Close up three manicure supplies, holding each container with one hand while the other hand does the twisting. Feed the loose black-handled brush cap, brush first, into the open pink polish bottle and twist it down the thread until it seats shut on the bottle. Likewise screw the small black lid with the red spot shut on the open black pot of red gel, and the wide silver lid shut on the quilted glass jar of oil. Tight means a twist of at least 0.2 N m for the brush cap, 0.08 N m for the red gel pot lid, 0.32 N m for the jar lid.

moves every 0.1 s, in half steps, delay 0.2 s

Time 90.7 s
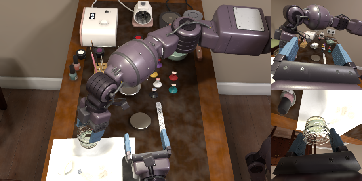C547 R464732427474595481560500420064e541688492 L508707405485474596599500515092e578695305

R540392477500468500500e511440500
R542392476500468500500
R542392476500468500500
R546400475502468499500
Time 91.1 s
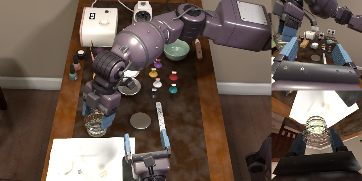C547 R473709422479595475576500436064e543676493 L508707405485475596599500515092e578695305

R552414470502468499500
R566438462500468500500
R583464455499470498500
R589488453499470498500
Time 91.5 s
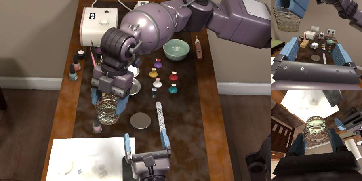C547 R483688416486595472590500456064e546666490 L508707405485474596599500515092e578695305

R588502451500472500500
R570516460500478500500
R546528475500486500500
R523540486
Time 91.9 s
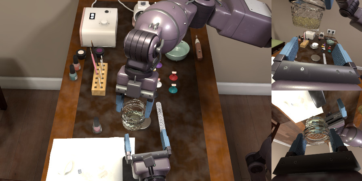C547 R500684406492595469597500476064e547663491 L508707405485475596599500515092e578695305

R507546495499498498500
R502540499
R501528502
R500516500
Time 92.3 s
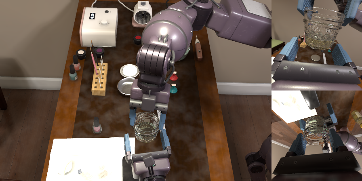C547 R507690402494595469598500482064e545667492 L508707405485475596599500515092e578695305

R500506500
R500502500
hold
hold
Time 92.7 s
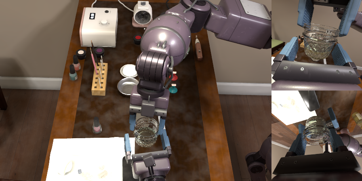C547 R507696402495595469598500483064e545669493 L508707405485475596599500515092e578695305

L501498502502500499500
hold
L501498502
L501498502500502500460
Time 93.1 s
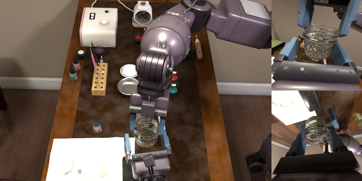C547 R507696402495595469598500483064e545669493 L508707405485474595599500515092e578695305

L501498502500502500460
L501498502500500500460
hold
hold
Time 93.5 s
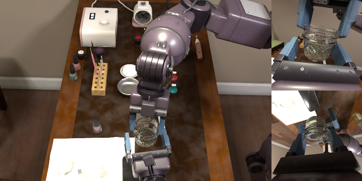C547 R507696402495595469598500483064e545669493 L508706406486474595599500515092e577695305

hold
hold
hold
L500500500500500500460
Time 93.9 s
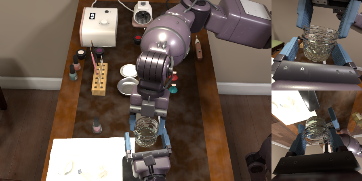C547 R507696402495595469598500483064e545669493 L508706406486474595599500515092e577695305

L500500500500500500460
L500500500500500500490
L500500500500500500490
R500500500500500500515 L500500500500500500490
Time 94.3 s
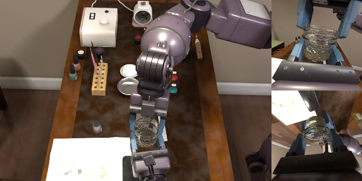C547 R507696402495595469598500483064e545669493 L508706406485474595599500515061e577695305

hold
hold
hold
hold
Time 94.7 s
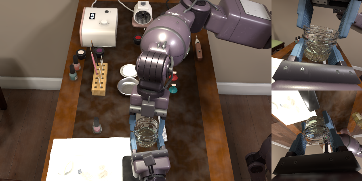C547 R507696402495595469598500483065e545669493 L508706406485474595599500515061e577695305

hold
R500498500
R500486500
R500474504500498500511
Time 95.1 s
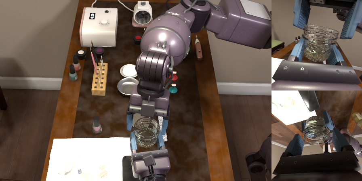C547 R507696402495595469598500483079e545669493 L508706406485474595599500515061e577695305

R501470517503490501500
R502480536506478500500
R501508566511460500500
R501540592515444500500e494522563
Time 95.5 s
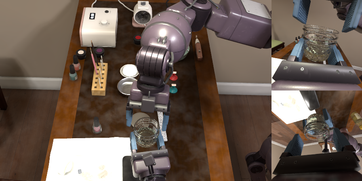C547 R507692403495595469599500486089e545667493 L508706406485474595599500515061e577695305

R497562609518434501500e496526573
R499570613521428504500e499532576
R501572617520426507500e501538582
R497576618518428508500e506534584
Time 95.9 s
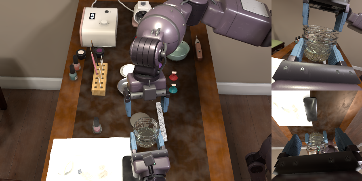C547 R507698421504598479597501523090e544671505 L508706406485474595599500515061e578695305

R495576613517432510500
R497572598513438512500 L502496499
R499574572510454509500
R498580546506472504500
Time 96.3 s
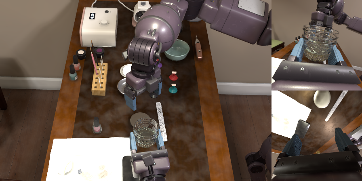C547 R507714445504600494573501568090e546678523 L508707406485474595599499515061e577695305

R498584520503486501500
R500582506 L500500500
R502580499e498532501
R499574498
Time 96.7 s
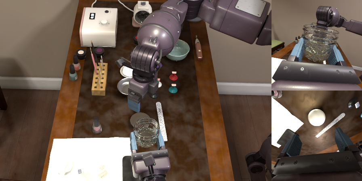C547 R506731456500600500554500584090e547686532 L508707406485474595599499515061e578695305

R499554498
R500538500
R502518499
hold
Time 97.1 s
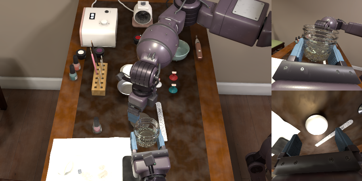C547 R506745456500600500554500584090e547693532 L508706406485474595599500515061e578695305

R500498500
hold
hold
hold
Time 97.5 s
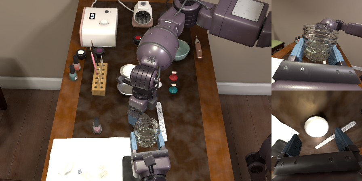C547 R507748456500600500554500584090e547694532 L508706406485474595599500515061e578695305

R500508500
R498518501
R498532501
R498540501
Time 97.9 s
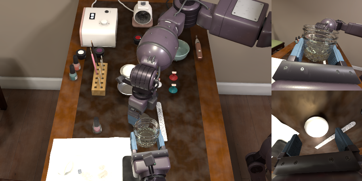C547 R507748456500600500554500584090e547694532 L508706406485474595599500515061e578695305

R498540501
R498534501
R498522501
R501514502500500500460
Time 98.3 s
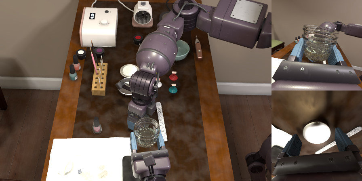C547 R506756456500600500554500584090e547698531 L508707406485474595599500515061e578695305

R500504500500500500460
R500502500500500500460
hold
R500500500500500500460
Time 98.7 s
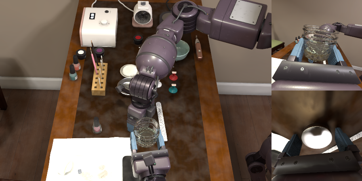C547 R506759457500600500554500584090e547700531 L508706406485474595599500515061e578695305

R500500500500500500490
R502498499500500500490
R502492499500500500490
R500482500
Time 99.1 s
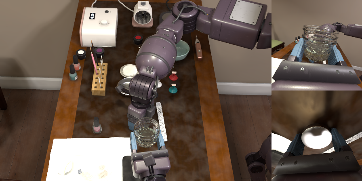C547 R506759457500600500554500584073e547700531 L508706406485474595599500515061e578695305

R498462496500498500500
R501440491
R501416480501494502500e497454488
R501398471501492502500e495446478
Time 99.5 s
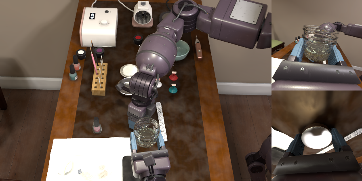C547 R506755456500600500554500584073e547698531 L508706406485474595599500515061e578695305

R501388461500490500500e493444466
R502388454500488500500e491446458
R501386450500488500500e494442453
R502382452502488499500e496442448
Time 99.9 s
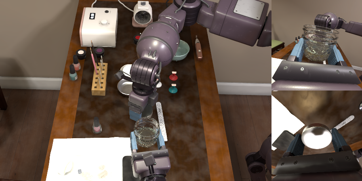C547 R506735451499600500549500587073e546688527 L508706406486474595599500515061e578695305

R502382454502488499500
R502386452500488500500
R501390450500488500500
R502394443500486500500
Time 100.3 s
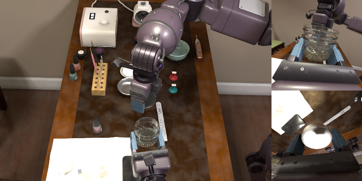C547 R506713441500600500542500591073e545676516 L508706406486474595599500515061e578695305

R503416428500486500500
R503444412500488500500
R501474398501488502500
R503494393501488502500
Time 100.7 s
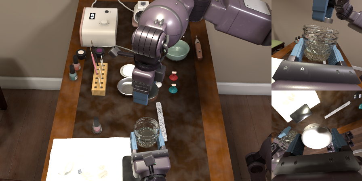C547 R507690430500600500533500594073e546666501 L508706406485474595599500515061e578695305

R503510408501490502500
R501518435
R499522466498498501500
R499518487
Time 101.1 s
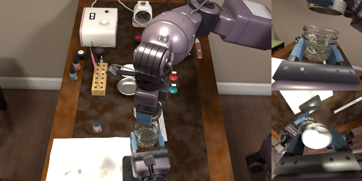C547 R507686407500600500524500597073e549664478 L508706406486474595599500515061e577695305

R499510498
hold
R502500499
hold
